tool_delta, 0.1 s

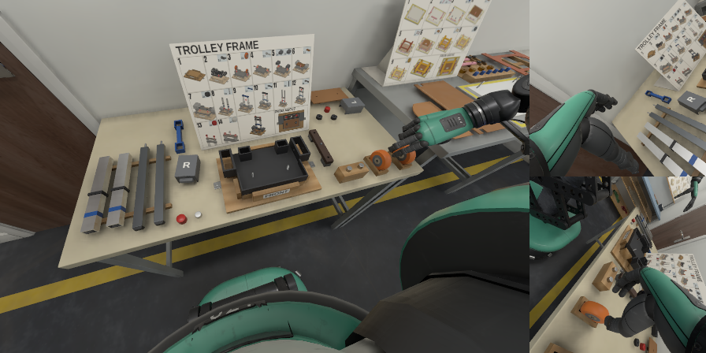R 418 362 345, -9 94 32, -95 1 -30, 42, tips 15 18 125, 23 75 125, 6 75 125, -10 40 66, -21 39 59. L -432 181 203, 4 97 25, -14 26 -96, 96, tips 15 12 123, 21 -106 124, 4 -106 125, -13 -107 122, -28 -104 102. Base. Head -17 47. Camera 1243, 4 83 55, 100 -5 0

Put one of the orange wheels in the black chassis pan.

R501499519500500501499t500500500i500500500m500500500r500500500l500500500 L500500500 B500500500
